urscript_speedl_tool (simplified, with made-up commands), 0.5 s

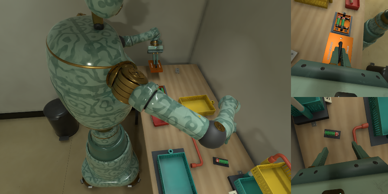R 422 757 422, -1 92 -40, -99 -7 -15, 76. L 124 735 1046, 10 75 -65, -99 1 -14, 9. Base. Camera 861, 5 73 68, 100 -7 0

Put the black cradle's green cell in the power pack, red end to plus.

right: speedl(in_tool([0.054, -0.071, 0.080, -0.18, 0.21, 0.62]), a=5)
right: rq_move(72)
left: speedl(in_tool([0.000, 0.000, 0.000, 0.00, 0.00, 0.00]), a=5)
left: rq_move(255)
set_base([0.000, 0.000, 0.000])
